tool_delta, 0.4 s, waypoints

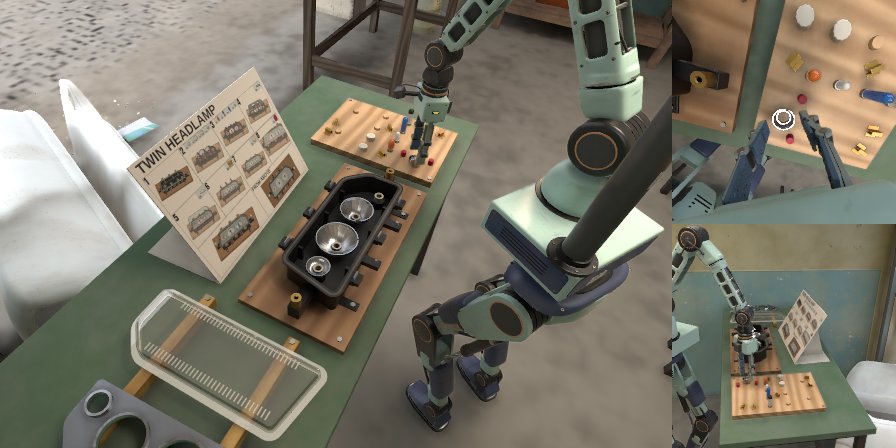R 276 714 940, 0 100 0, -9 0 100, 55. Base. Camera 765, 5 74 67, 100 -6 0

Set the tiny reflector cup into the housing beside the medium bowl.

R501499521500499501500 B500500500
